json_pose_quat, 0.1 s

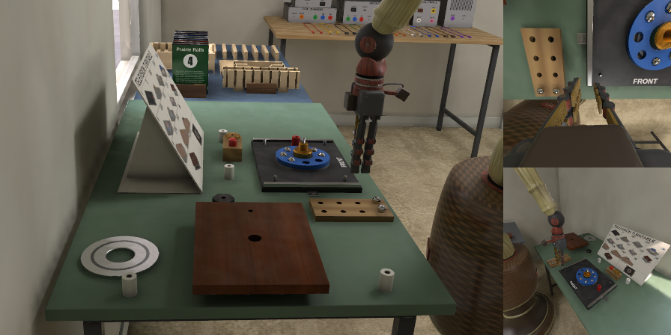R 380 -95 81, 1 -1 -100, 39 -92 1, 28. Base. Camera 302 1187 577, 23 -89 -38, -96 -27 4
{"arm": {"position": [0.380, -0.095, 0.081], "rotation": [0.005, 0.980, 0.197, 0.004], "gripper": 0.028}, "base": [0.000, 0.000, 0.000]}

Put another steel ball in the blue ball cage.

{"arm": {"position": [0.348, -0.056, 0.081], "rotation": [-0.001, 0.983, 0.182, 0.003]}}
